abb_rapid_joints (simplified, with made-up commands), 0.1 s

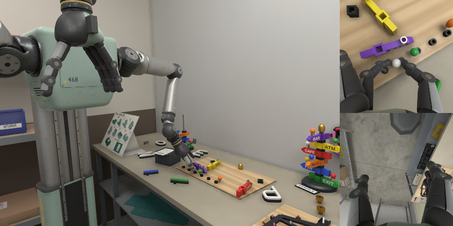R joints -37 142 61 118 -77 38 74, 444 -195 486, 0 0 -100, 0 100 0, 126, tips 0 -75 145, 23 74 147, 0 74 147, -23 74 147. L joints 36 88 -117 119 22 -48 -156, 248 503 37, 39 32 -86, 63 -77 0, 22, tips 0 20 145, 23 -103 129, 0 -19 147, -23 -102 129. Torso joints 935. Base. Camera 880 -448 485, -63 77 -13, 78 63 -4
T_ROB_R: MoveAbsJ [-37.2,142.0,60.8,118.3,-76.8,38.0,74.0], v10, fine, tool0;
T_ROB_R: g_MoveTo 126.1;
T_ROB_R: Set_thumb [0.0,-75.3,145.1];
T_ROB_R: Set_index [23.0,73.6,146.7];
T_ROB_R: Set_middle [0.0,73.6,146.7];
T_ROB_R: Set_ring [-23.0,73.6,146.7];
T_ROB_L: MoveAbsJ [35.9,88.2,-117.3,119.4,22.2,-48.3,-155.9], v10, fine, tool0;
T_ROB_L: g_MoveTo 21.5;
T_ROB_L: Set_thumb [0.0,20.2,145.0];
T_ROB_L: Set_index [23.0,-102.5,129.3];
T_ROB_L: Set_middle [0.0,-19.0,146.6];
T_ROB_L: Set_ring [-23.0,-102.4,129.0];
Set_torso [934.8];
Set_base [0.0,0.0,0.0];

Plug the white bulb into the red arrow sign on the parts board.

T_ROB_L: g_MoveTo 3.0;
T_ROB_L: Set_thumb [0.0,15.2,145.0];
T_ROB_L: Set_index [23.0,-101.9,129.7];
T_ROB_L: Set_middle [0.0,-14.1,146.6];
T_ROB_L: Set_ring [-23.0,-102.9,128.9];
Set_base [0.1,0.0,0.0];
